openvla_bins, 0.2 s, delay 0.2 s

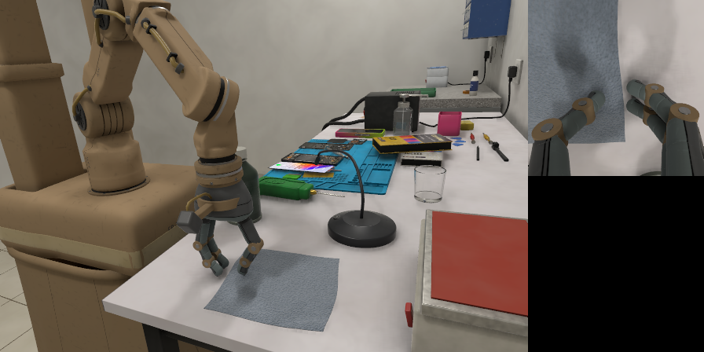R -46 123 490, 8 94 32, -94 -4 34, 18, tips 0 -17 122, 10 16 124, -10 16 123. Camera 286, -8 -95 -32

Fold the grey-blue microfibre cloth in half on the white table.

128 129 128 128 128 128 43 128 128 128 128 128 128 128 128 128
